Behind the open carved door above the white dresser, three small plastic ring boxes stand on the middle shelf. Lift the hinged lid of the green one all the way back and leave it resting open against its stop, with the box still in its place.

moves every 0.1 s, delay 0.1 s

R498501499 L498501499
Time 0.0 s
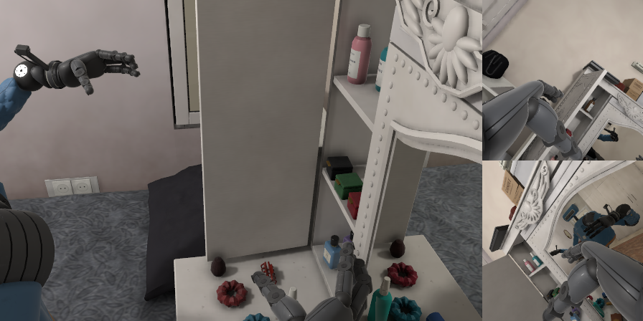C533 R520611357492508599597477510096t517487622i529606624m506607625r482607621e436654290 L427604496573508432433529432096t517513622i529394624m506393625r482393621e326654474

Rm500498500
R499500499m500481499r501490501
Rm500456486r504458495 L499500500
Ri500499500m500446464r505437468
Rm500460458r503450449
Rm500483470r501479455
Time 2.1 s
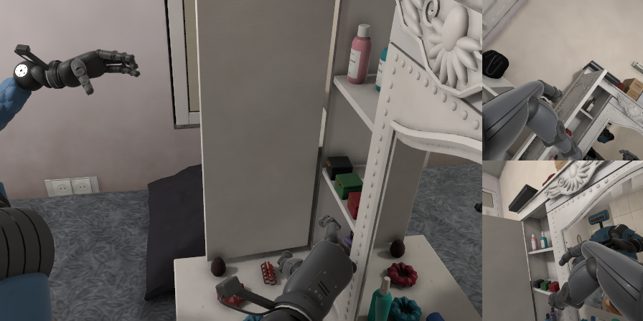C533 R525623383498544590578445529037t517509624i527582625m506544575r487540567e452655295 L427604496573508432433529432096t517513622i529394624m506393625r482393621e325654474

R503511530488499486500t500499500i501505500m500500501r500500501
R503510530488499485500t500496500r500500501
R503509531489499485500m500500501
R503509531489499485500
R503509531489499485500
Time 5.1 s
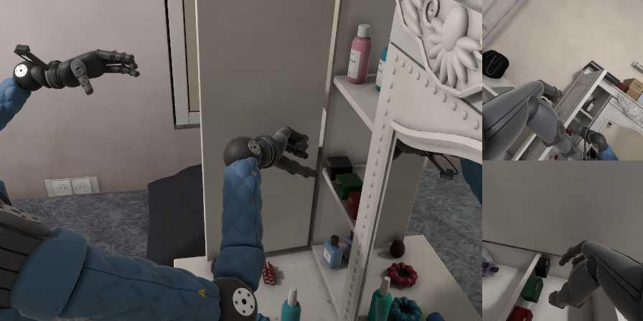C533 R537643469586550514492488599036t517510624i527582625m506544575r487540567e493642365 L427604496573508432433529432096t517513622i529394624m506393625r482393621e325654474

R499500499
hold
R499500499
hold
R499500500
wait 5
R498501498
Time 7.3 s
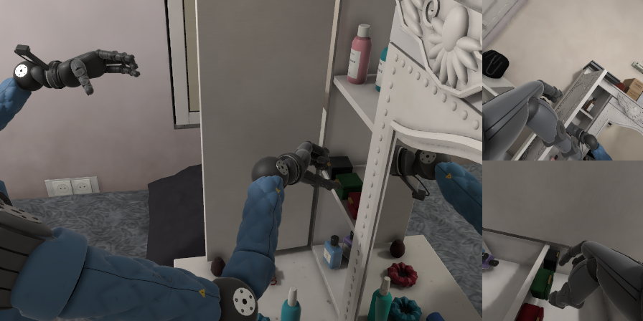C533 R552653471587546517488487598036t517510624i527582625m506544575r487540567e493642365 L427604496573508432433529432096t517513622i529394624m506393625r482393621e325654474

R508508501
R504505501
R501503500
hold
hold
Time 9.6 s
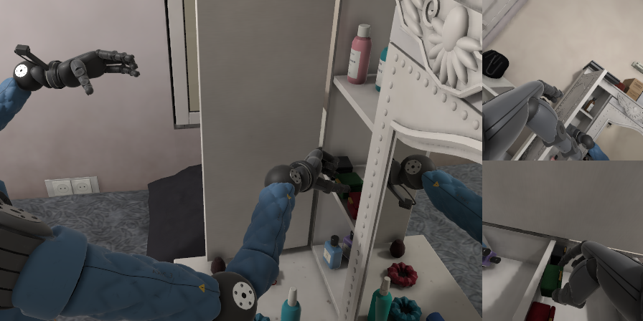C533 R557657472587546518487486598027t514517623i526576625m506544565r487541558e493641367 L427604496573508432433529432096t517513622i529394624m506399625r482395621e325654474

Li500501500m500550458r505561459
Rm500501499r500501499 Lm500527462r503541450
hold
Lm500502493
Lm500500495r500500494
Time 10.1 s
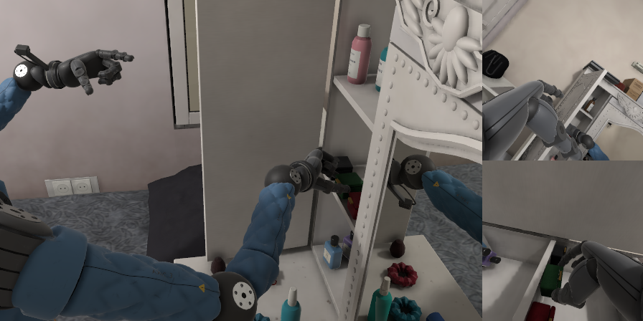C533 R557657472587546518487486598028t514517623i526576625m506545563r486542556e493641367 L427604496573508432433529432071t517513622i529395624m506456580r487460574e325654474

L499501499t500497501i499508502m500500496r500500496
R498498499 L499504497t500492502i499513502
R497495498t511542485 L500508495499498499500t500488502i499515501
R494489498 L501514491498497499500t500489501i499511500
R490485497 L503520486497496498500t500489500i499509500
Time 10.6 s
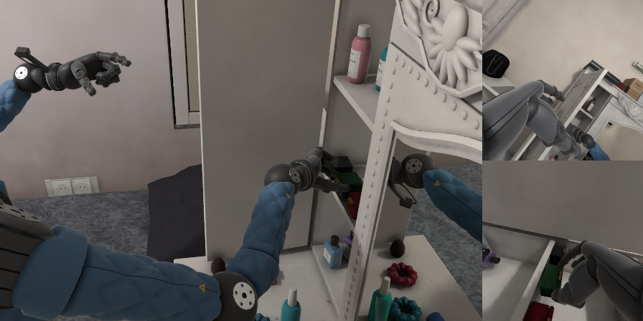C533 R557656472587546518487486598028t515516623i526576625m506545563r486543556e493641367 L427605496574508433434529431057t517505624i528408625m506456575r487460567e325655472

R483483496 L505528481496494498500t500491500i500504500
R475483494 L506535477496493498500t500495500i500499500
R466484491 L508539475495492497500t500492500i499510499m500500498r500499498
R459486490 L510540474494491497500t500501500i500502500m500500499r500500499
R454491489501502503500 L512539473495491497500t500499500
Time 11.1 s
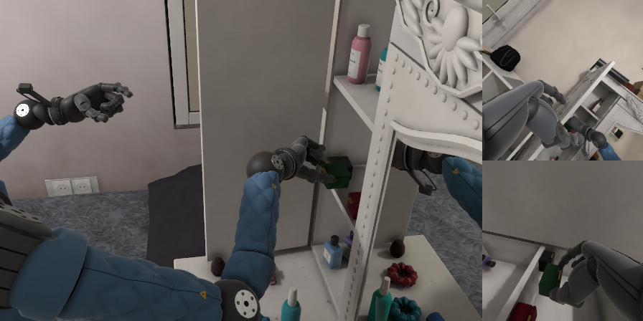C533 R546647469587546518487486598028t518516624i526576625m506545563r486543556e494642363 L431621486581500442443525421039t517492624i527417625m506456575r487460567e321666457

R452495488503505507500 L512537475495492497500m500500501
R451500488505507510500 L513535477495492498500
R451502487506507512500 L513533478496492498500e505510470
R451505486506508513500 L514531478496493498500
R452507486506508513500 L515529479496493498500
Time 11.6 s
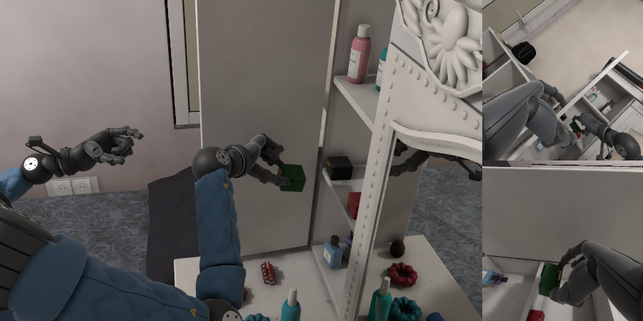C533 R520645463581556514498478598028t518516624i526576625m506545563r486543556e488650361 L439640473589491456458520411038t517491624i527417625m506456575r487460566e322675436

R453508485507508513500 L517527479496493497500
R453509484506508513500t506543485 L519526479495494497500
R453510483506508512500 L521527480495493498500
R455510483506508512500 L523527480496492498500e516498507
R459507483505507512500 L525524480496493498500e523500497
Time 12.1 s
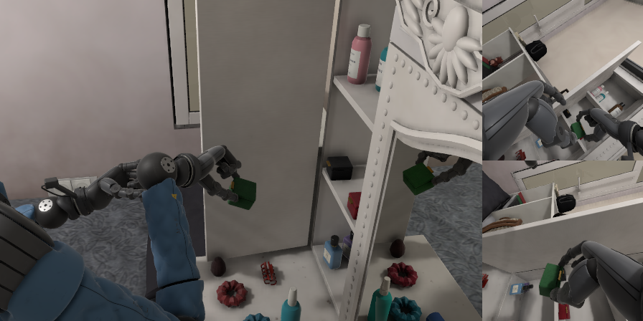C533 R494649455568573512518468593028t516516624i526576625m506545563r486543556e474662362 L449654462594483469471513405038t517491624i527417625m506456575r487460566e324676433

R465504485504506510500 L524519482496494498500
R476503489503505507500 L518513486497495499500
R486501494502503504500 L511508492498497499500
R492500498 L505504496
L501502499
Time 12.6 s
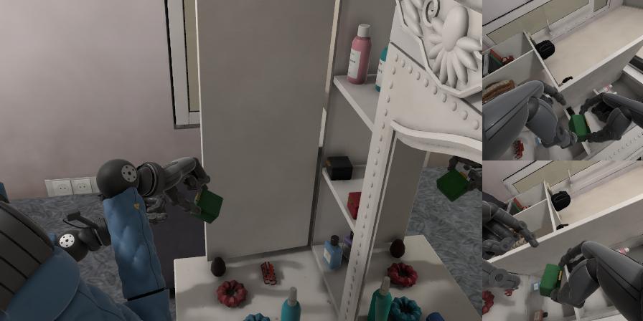C533 R478652448556582512533465588028t516516624i526576625m506545563r486543556e463668363 L460662454596479480481508402038t517491624i527417625m506456575r487460566e336676430

hold
hold
hold
R498501499
hold
hold
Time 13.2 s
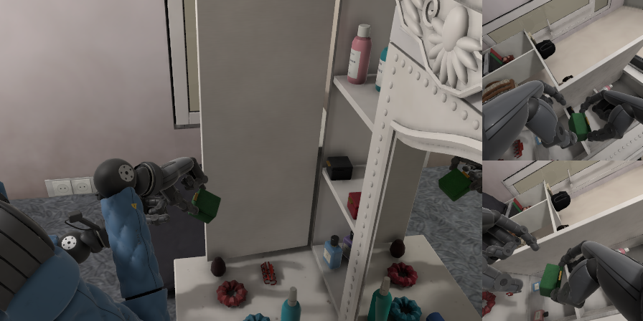C533 R477652449556582511533465588028t516516624i526576625m506545563r486543556e463668364 L460662454596479480481508402038t517491624i527417625m506456575r487460566e336676430

R499500499
hold
hold
hold
Rt510543485i497458483
L498502499
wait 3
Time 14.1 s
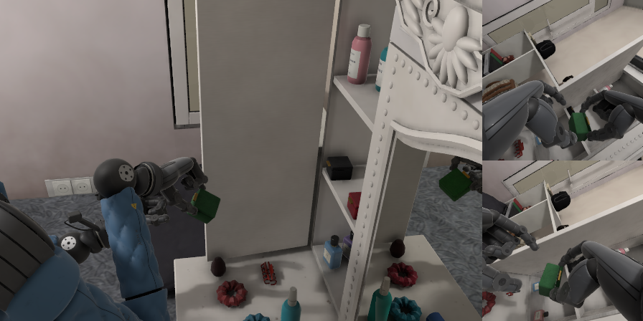C533 R477652448556582511533465588028t518516624i526576625m506545563r486543556e463668364 L460663454596479480481508402038t517491624i527417625m506456575r487460566e335676430

L506499499501500501500
L512497499502502501500
Rt506543485 L519495499503503502500
L523495498503504502500
L521495497502503501500e520493508
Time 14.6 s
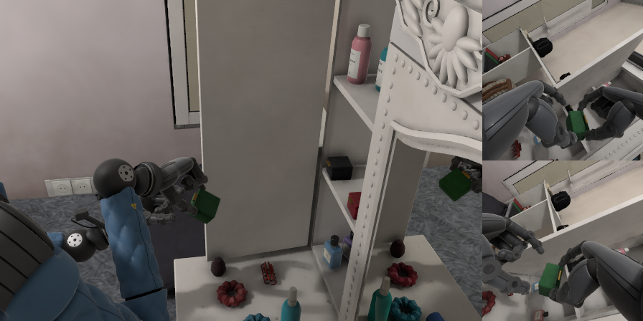C533 R477652448556582511533465588028t518516624i526576625m506545563r486543556e463668364 L465661453595481477479510403038t517491624i527417625m506456575r487460566e340675431

L517497496e516493509
L511499497e512495507
L506500498e507497505
Le504499502
hold
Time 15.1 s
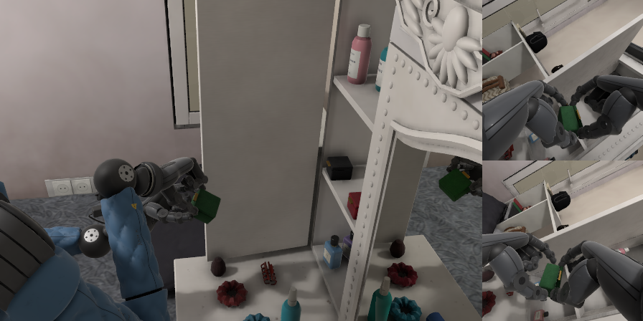C533 R477652448556582511533465588028t517516624i526576625m506545563r486543556e463668363 L474659452595482474476512404038t517491624i527417625m506456575r487460566e348672435

hold
hold
Lt500497500i500504500
hold
Li500504500
Lt500498500i500505500
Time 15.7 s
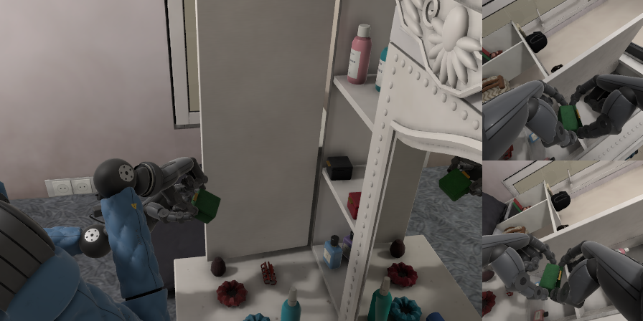C533 R477652448556582511533465588028t517516624i526576625m506545563r486543556e463668364 L474659452595482474476512404034t517489624i526421625m506456575r487460566e348672436

Li500505500
Lt500502500i500501500
Lt501486498i499515497m500500499r500500499
Lt502469493i498530490m500500497r500500497
Lt503458487i496540483
L499501499t504460488m500500497r500500497
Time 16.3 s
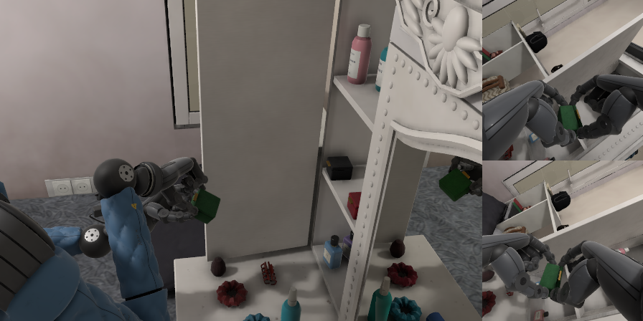C533 R477652448556582511533465588028t517516624i526576625m506545563r486543556e463668364 L474659452595482474476512404030t517487624i526425625m506456574r487460565e348672436

Lt505458487i496542482m500500497r500500497
Lm500500497r500500497
Lm500500497r500500497
hold
Lt506458487m500500497r500499497
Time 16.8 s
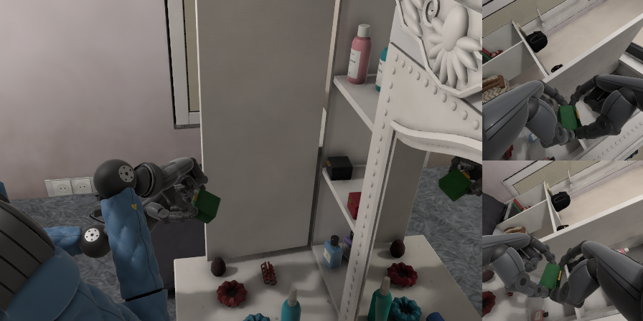C533 R477652448556582512533465588028t517516624i526576625m506545563r486543556e463668363 L474659452595482474476511404029t515485624i526425625m506456569r487460560e348672435

R499499499500501499500
R501496498499501496500 Lm500500497
R503494497498502493500 Lr500499499
R505491496498503490500e509493507
R507491496498504489500 Lt507458486m500499499r500498499
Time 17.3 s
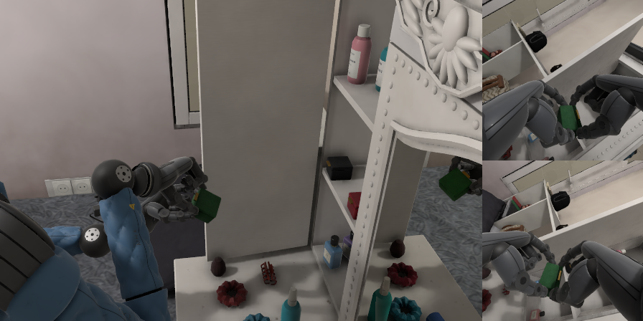C533 R478651448562578509531464588028t519516624i526576625m506545563r486543556e465667364 L475658451595482474476511404029t515485624i526425625m506456565r487459557e348672435

R509490495498504489500
R512490495498504489500t503543485
R512494496498503489500 Lt505458487
R509498497498503489500
R509500497498504488500
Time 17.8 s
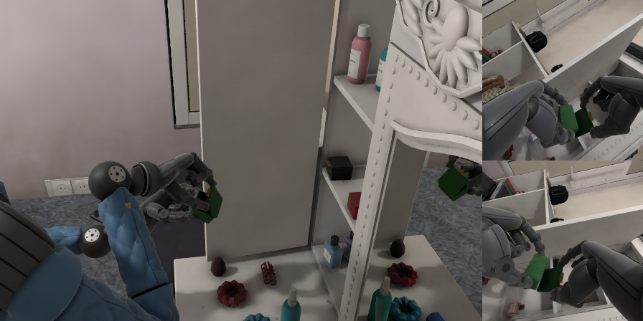C533 R484646446577564502529462588028t517516624i526576625m506545563r486543556e469665363 L474659452595482474476511404029t515485624i526425625m506455564r486457556e348672435

R510502497497504488500
R510503498497503489500
R510503498498502493500
R510503498499500498500 Lt507458486
R511504497500499502500
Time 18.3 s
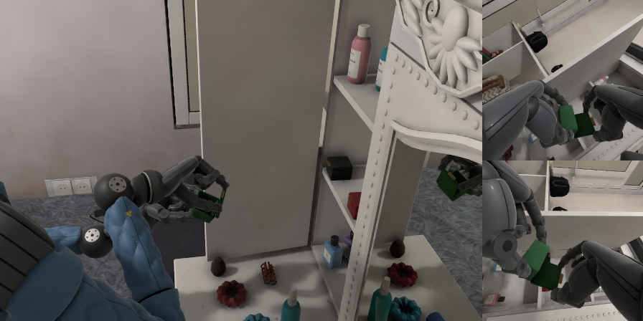C533 R490647444586550496527461588028t516516624i526576625m506545563r486543556e471664361 L474659452595482474476511404029t514485623i526425625m506455564r486457556e348672435

R511505498501499504500
R509505498501500504500
R507505499500500502500t508543485
R505504499500499501500
R504502499500500501500
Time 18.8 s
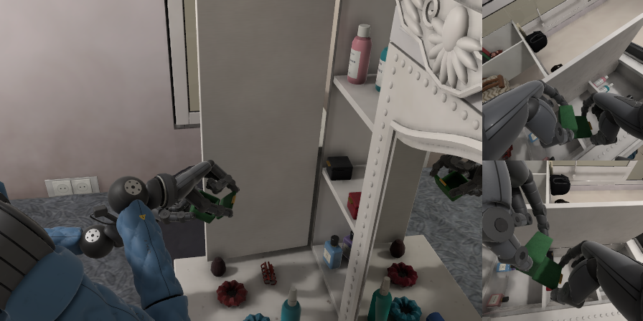C533 R495649444584555498528461588028t517516624i526576625m506545563r486543556e474663357 L475659451595482474476511404029t514485623i526425625m506455564r486457556e348672435

R501501499 Lt509458486
R498501500e502498504
R497501501
Rt508543485
hold
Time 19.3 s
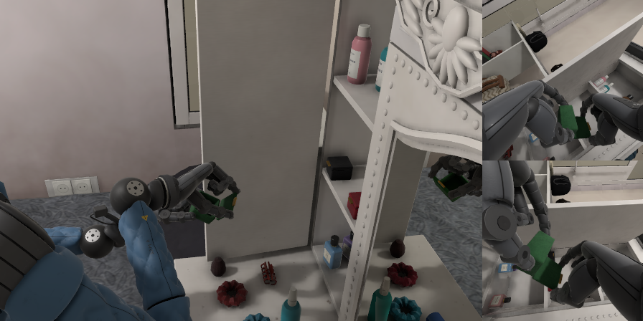C533 R495650444583556498528462588028t517516624i526576625m506545563r486543556e474663356 L475660451595483474476511404029t515485623i526424625m506455564r486457556e348672435

hold
Lt504478496i498523494
Lt501500500i500501500
Rt509543485 Lt500501500i500499500
Lt500501500i500499500
Lt500501500i500499500
Lt500502500i500499500
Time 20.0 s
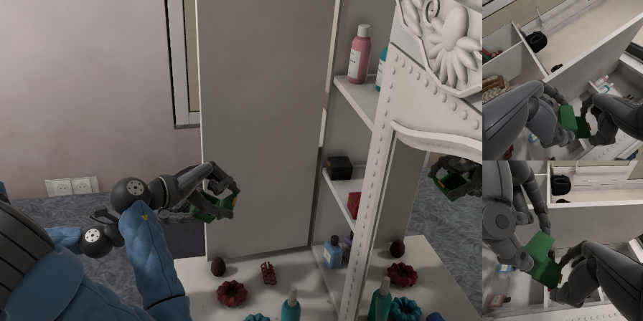C533 R495650444583556498528462588028t518516624i526576625m506545563r486543556e474663357 L474660452595483474476512404032t514487623i526421625m506455564r486457556e348672435

Lt501507500i501493500m500501504r500502504
Lt502506500i501492500m500501507r500503506
Lt502503500i501495500m500501507r500502507
Li500501500m500500506r500500506
L497501500m500500504r500500504
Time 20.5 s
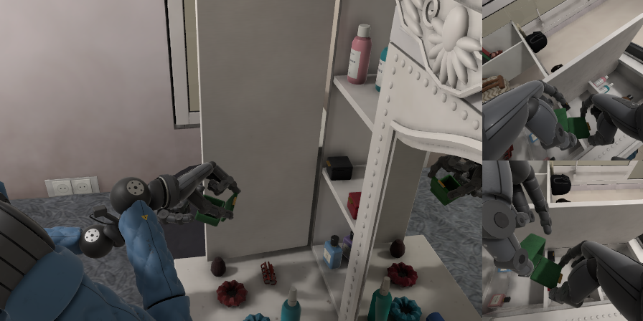C533 R495650444583556498528462588029t520516624i526576625m506545563r486543556e474663357 L474659452595483474476512404041t516493624i527413625m506457571r487460563e348672435

L494501501m500500503
L488503503t500499500r500500501
L481504504r500500501
L475505506
L470505507
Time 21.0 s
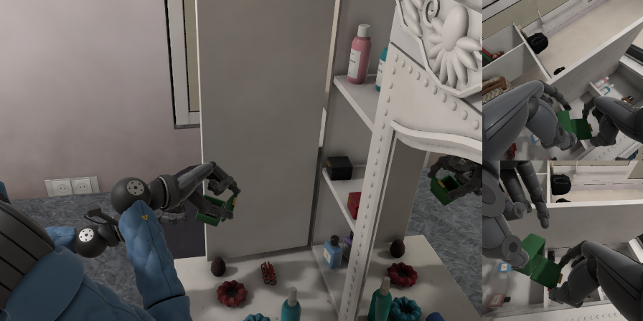C533 R495650444583556498528462588029t520516624i526576625m506545563r486543556e474663357 L470660453595483474476511404040t516492623i527416625m506457575r487460566e343673436

L471506507
L479504505
L488503502500500500500
R499501499 L495501500
hold
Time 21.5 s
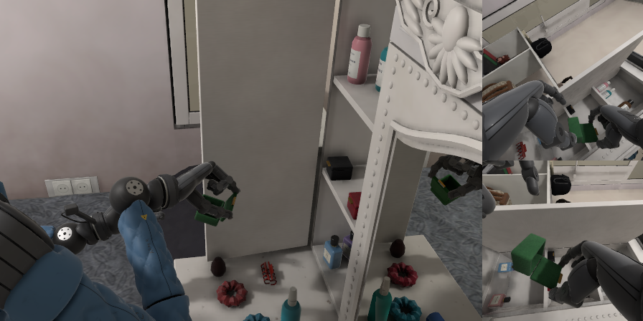C533 R495650444583556498528462588029t520516624i526576625m506545563r486543556e474663357 L458662456595483474476511404040t517492623i527416625m506457575r487460567e332674438

hold
hold
R502500502500499500500
R507499505499498499500t508543484
R514497510497496497500
R521495515495495496500
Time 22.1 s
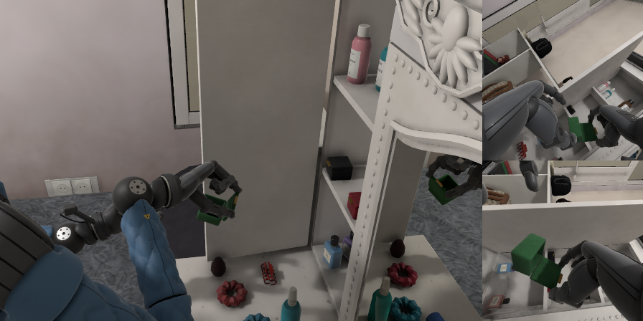C533 R497650445583555499526462589029t520516624i526576625m506545563r486543556e475662357 L458662456595483474476511404040t517492623i527416625m506457575r487460567e331675438

R529492520494493495500
R535491523493492494500
R540490523492491494500
R542489522492490494500e525473505
R543490521492490493500e524472504
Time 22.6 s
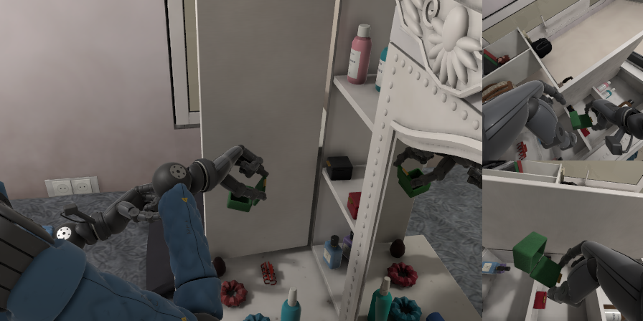C533 R514646456588547503511472595029t523515624i526576625m506545563r486543556e485654360 L458662456595483474476511404040t517492623i527416625m506457575r487460567e331675438

R543492519492490493500t504543485
R544493518492490493500
R545494517492490493500
R546496516493491494500
R547498514494493496500
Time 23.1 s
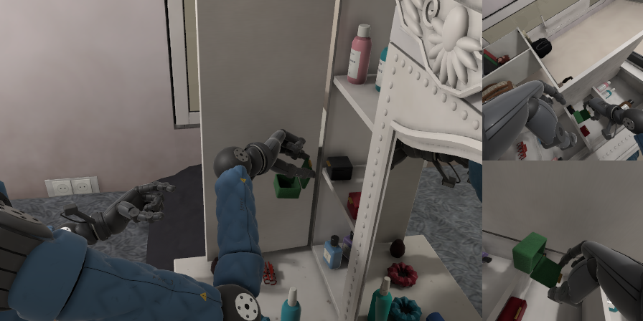C533 R542641468592536514490489599029t521515624i526576625m506545563r486543556e496638363 L458662456595483474476511404040t517492623i527416625m506457575r487460567e331674438

R544500512497496498500
R541502511 L498501500
R535506509
R529508507
R522509505
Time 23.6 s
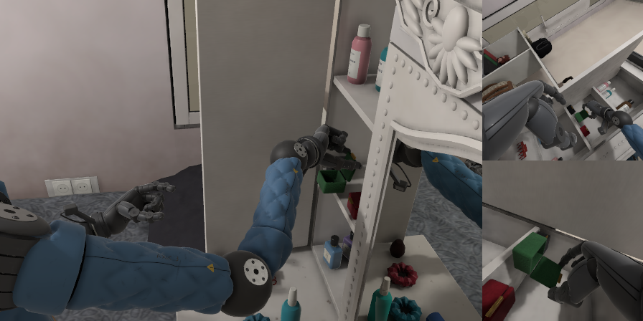C533 R565642474593534516485494599029t521515624i526576625m506545563r486543556e498630371 L458662456595483474476511404040t517492623i527416625m506457575r487460567e331674438

R515509503
R508508502
R503506501
R500503500
hold
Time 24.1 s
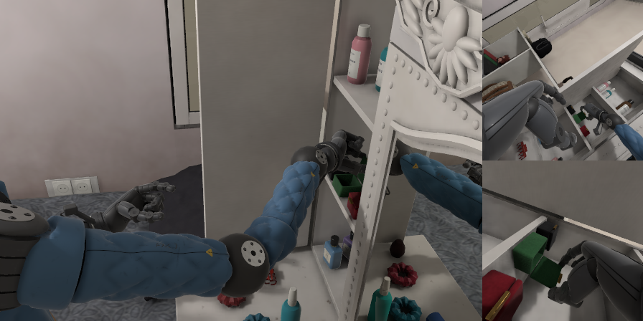C533 R572645476593534517485493599029t521516624i526576625m506545563r486543556e497629375 L458662456595483474476511404040t517492623i527416625m506457575r487460567e331674438

hold
Rt504533491i497467489
Rt501512498i499488498
Rt500499500i500501500
Rt501499500
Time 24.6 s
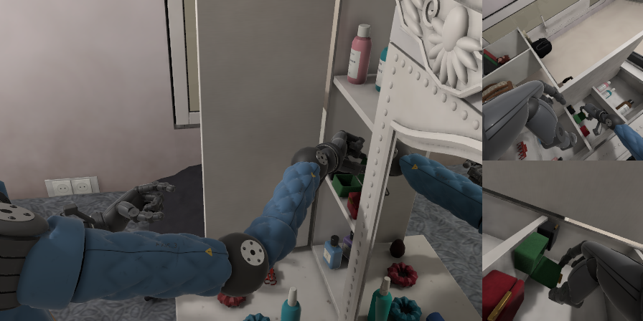C533 R572646476592534517485494599030t520515624i526577625m506545563r486543556e497629375 L458662456595483474476511404040t517492623i527416625m506457575r487460567e331674438

Rt501499500i500501500
Rt501499500i500502500
Rt501495500i501505500m500499502r500499502
Rt499489499i501511500m500499505r500499505
Rt498493500i501508500m500500506r500498506
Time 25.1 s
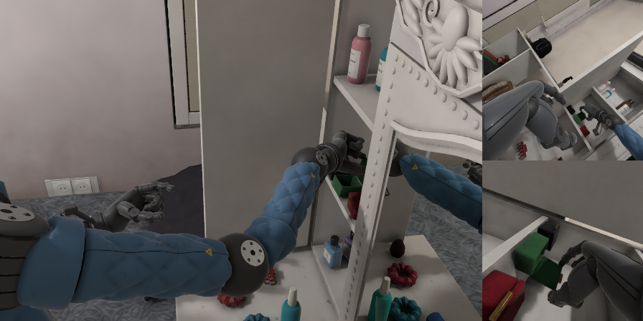C533 R572646476592534517485494599037t520510624i527582625m506545564r487542557e497629375 L458662456595483474476511404040t517492623i527416625m506457575r487460567e331674438

Rt497498500i500502500m500500506r500498506
Ri500498500m500500506r500499505
R494498498t499502500m500499505r500500504
R489496497500500501500
R481494495500500503500
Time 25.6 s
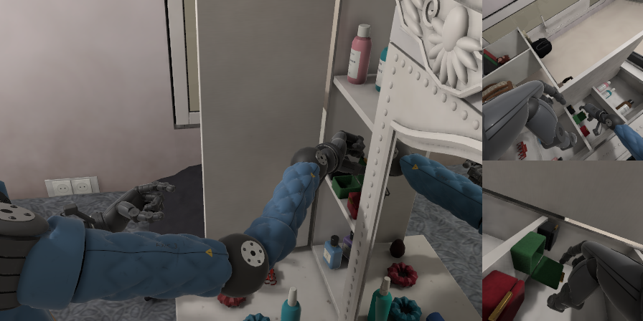C533 R572646475592534517485493599043t517506624i527587625m506544573r487540565e497629374 L458662456595483474476511404040t517492623i527416625m506457575r487460567e331674438

R472491493500501505500m500500501
R462489490501501507500
R456489488501501508500
R452489487501501509500
R451489486500501509500
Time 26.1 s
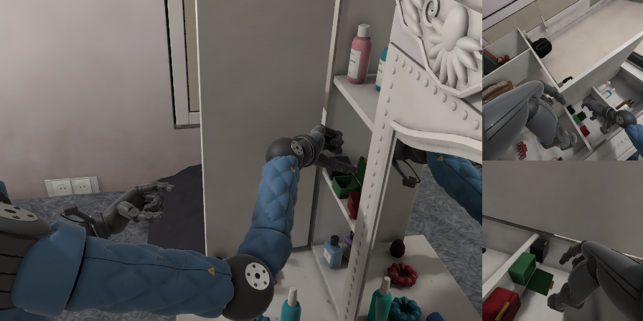C533 R553640471588545516487490599042t517506623i527587625m506544575r487540566e499633364 L458662456595483474476511404040t517492623i527416625m506457575r487460567e331674438

R456491487500501508500e503500491
R462493489501501507500 Le501500503
R473495492500501505500
R483497495500501503500
R491499498
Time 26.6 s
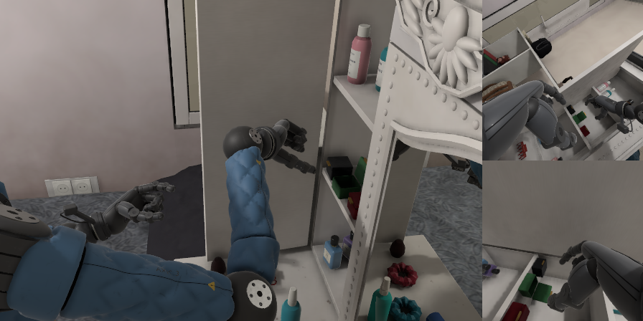C533 R533636465582555515490488599042t517506623i527587625m506544575r487540566e500634360 L458662456595483474476511404040t517492623i527416625m506457575r487460567e331674439

hold
hold
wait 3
R497500500
hold
R498500500
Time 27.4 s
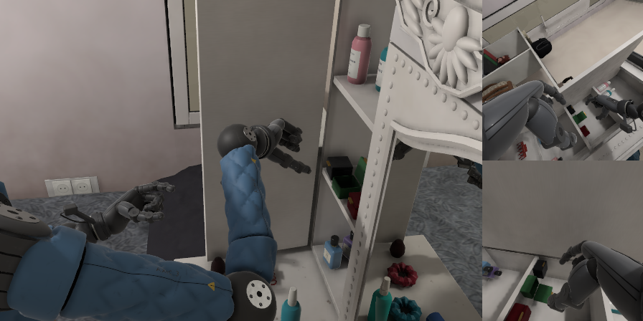C533 R532636465582556515490488599042t517506623i527587625m506544575r487540566e499634361 L458662456595483474476511404040t517492623i527416625m506457575r487460567e331674439

hold
hold
hold
hold
hold
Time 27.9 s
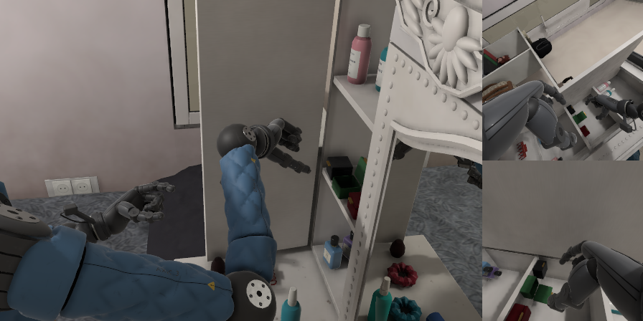C533 R532636465582556515490488599042t517506623i527587625m506544575r487540566e499634361 L458662456595483474476511404040t517492623i527416625m506457575r487460567e331674439

hold
hold
hold
hold
hold
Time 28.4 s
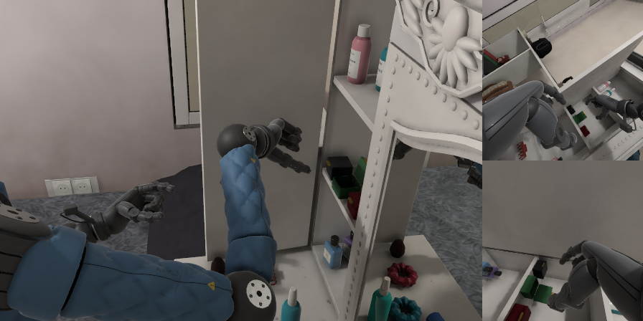C533 R532636465582556515490488599042t517506623i527587625m506544575r487540566e499634361 L458662456595483474476511404040t517492623i527416625m506457575r487460567e331674439

done
